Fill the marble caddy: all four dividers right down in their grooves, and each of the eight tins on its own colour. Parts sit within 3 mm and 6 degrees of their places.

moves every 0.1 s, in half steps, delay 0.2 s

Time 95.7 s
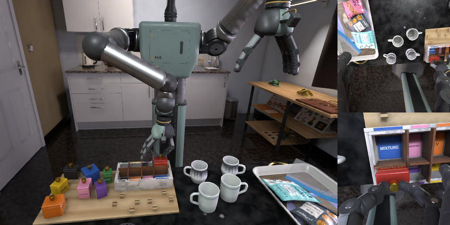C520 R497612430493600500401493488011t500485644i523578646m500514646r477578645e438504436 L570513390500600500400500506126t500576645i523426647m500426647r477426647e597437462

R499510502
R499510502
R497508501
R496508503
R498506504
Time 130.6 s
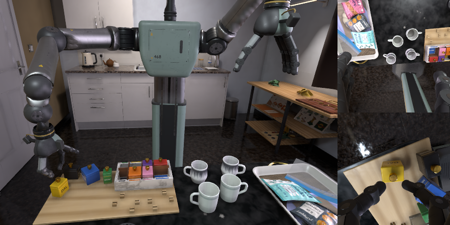C520 R401610399501600506518494598025t500478645i523602629m500521646r477603629e388499458 L570513390500600500400500506126t500576645i523426647m500426647r477426647e597436462

hold
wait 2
R501502503
R502508501500502500500
R504516502
R504522502500504500500t500501500m500499500
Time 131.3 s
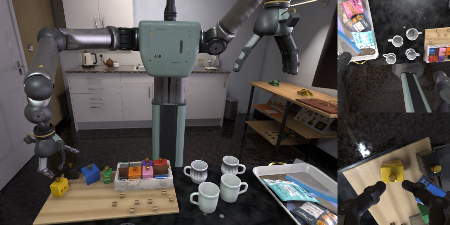C520 R402611399501600506519494598025t500478645i523602629m500521646r477603629e388500458 L570513390500600500400500506126t500576645i523426647m500426647r477426647e597436462

R502524501t500502499m500497499
R501524503t500506498i500497503m500491497r500498502
R501518503500500500500t500500501i500501500m500500501r500500499
R501512503t500503499i500498501m500496499r500499501
Rt500499501i500501499m500502502r500501499
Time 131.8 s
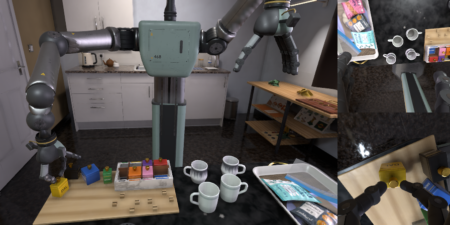C520 R402618399502600507520493598017t500481644i523602630m500516645r477602630e390504456 L570513390500600500400500506126t500576645i523426647m500426647r477426647e597436462

Rt500503501m500498501
Rt500503501m500497501
Rt500504500m500496500
Rt500503499i500502498m500495498
Rt500507497i500499501m500489495r500499501
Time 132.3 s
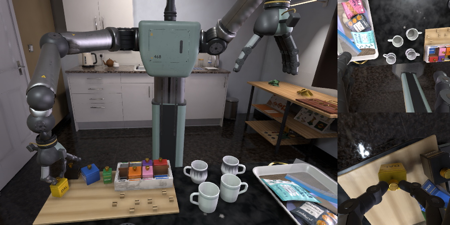C520 R402619399501600507520493598014t500483645i523601631m500515647r477601631e390504456 L570513390500600500400500506126t500576645i523426647m500426647r477426647e597436462

Rt500511495i500496504m500483492r500496504
R501496503t500511495i500493506m500483492r500493506
R501484503i500492506m500483493r500492506
R503470504r500494505
R514452508500506500500t500510496i500494504r500494504
R527438512500514500500i500494504r500494504
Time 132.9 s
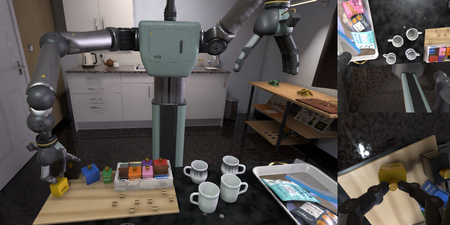C520 R402617399502600507520493598011t500484644i523593637m500513646r477594637e389502457 L570513390500600500400500506126t500576645i523426647m500426647r477426647e597436462

R550432520500526500500
R571436532502538501500i500495503r500496503
R591452538502548501500e497484501
R604470543500554500500e502494496
R613486547500560500500i500498501r500502499
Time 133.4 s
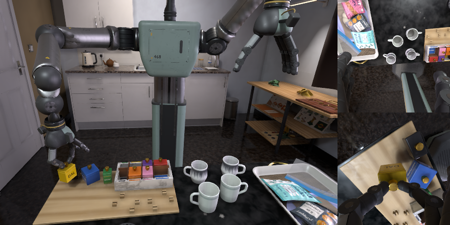C520 R415601405503600506543493590011t500484644i523586642m500513646r477587641e385495461 L570513390500600500400500506126t500576645i523426647m500426647r477426647e597436462

R619494548500564500500
R621498549500564500500
R619498548502564501500i500498501
R608498545502558501500e544516465
R598500542501552498500e546516466
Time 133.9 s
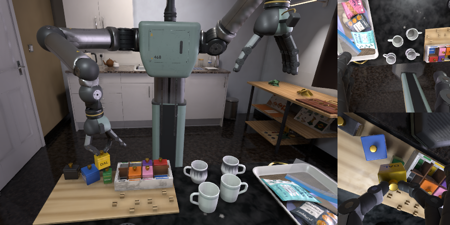C520 R446598417504600504585494553011t500484644i523584643m500513646r477587641e390500455 L570513390500600500400500506126t500576645i523426647m500426647r477426647e597437462

R581506535501544498500i500498501e544512469
R564512528500536500500e543500471
R539512516500522500500e528494481
R518506509501510498500
R503502506
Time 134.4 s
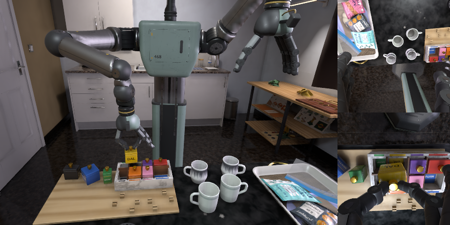C520 R469600426505600503599494514011t500484644i523582644m500513646r477587641e401501448 L570513390500600500400500506126t500576645i523426647m500426647r477426647e597436461

hold
R499500502
hold
hold
R499502502498504499500
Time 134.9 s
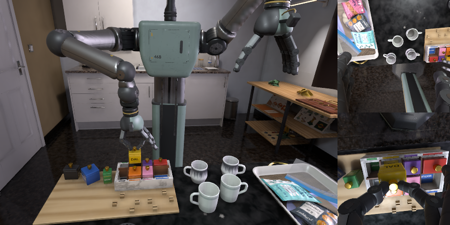C520 R470601427506600503599494511011t500484644i523581644m500513646r477587641e402502447 L570513390500600500400500506126t500576645i523426647m500426647r477426647e597436462

R498506504496506498500
R498508504
R499508502
R499506502
R499506502
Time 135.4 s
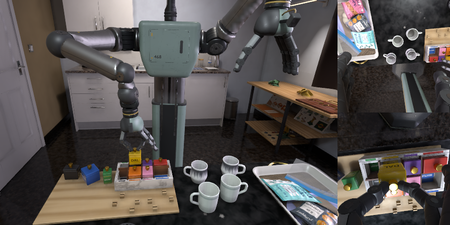C520 R470603427507600502599493509011t500484644i523581644m500513646r477587641e401503448 L570513390500600500400500506126t500576645i523426647m500426647r477426647e597437462

R501508503
R501508503
R500508500
R498508499
R500508500499500502500
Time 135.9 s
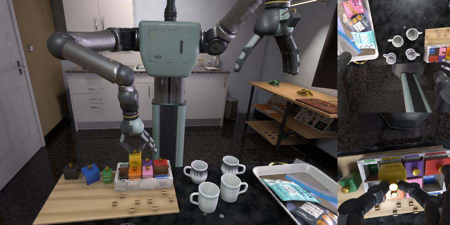C520 R470606427507600502599493509011t500484644i523581644m500513646r477587641e401505448 L570513390500600500400500506126t500576645i523426647m500426647r477426647e597437462

R500510500
R501510503
R500508504
R498508504
R499510502
